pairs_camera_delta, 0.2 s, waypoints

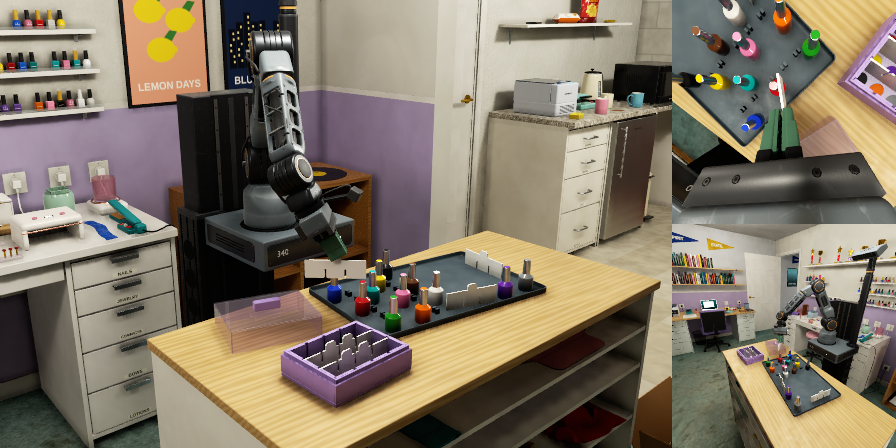R 2 58 1390, 50 83 24, -6 31 -95, 2. Base. Camera 622, 0 -95 -30

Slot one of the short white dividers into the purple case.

position x=+0 y=+45 z=-112 rotation rx=-0.4 ry=+19.2 rz=+5.8 grip=-2 | base forward=+0 left=+0 turn_left=+0.0
